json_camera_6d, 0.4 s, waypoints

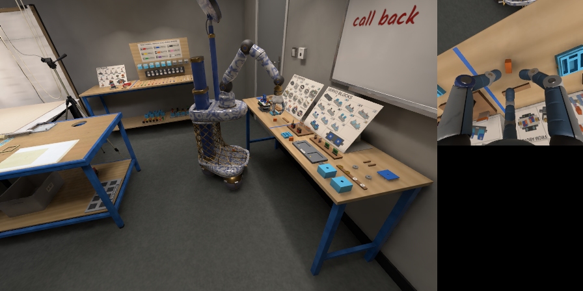R 458 -258 1471, 10 84 54, 69 -44 57, 36, tips 0 -26 146, 23 13 146, -22 13 146. Base. Camera 1392, -9 -84 -53
{"arm": {"position": [0.458, -0.258, 1.471], "rotation": [-0.713, -0.318, 0.625, 0.695, -0.441, 0.568], "gripper": 0.036, "thumb": [0.000, -0.026, 0.146], "index": [0.023, 0.013, 0.146], "middle": [-0.022, 0.013, 0.146]}, "base": [0.000, 0.000, 0.000]}

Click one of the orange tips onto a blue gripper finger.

{"arm": {"position": [0.457, -0.231, 1.485], "rotation": [-0.741, -0.291, 0.605, 0.664, -0.455, 0.594], "gripper": 0.036, "thumb": [0.000, -0.026, 0.146], "index": [0.022, 0.013, 0.146], "middle": [-0.022, 0.013, 0.146]}, "base": [0.000, 0.000, 0.000]}
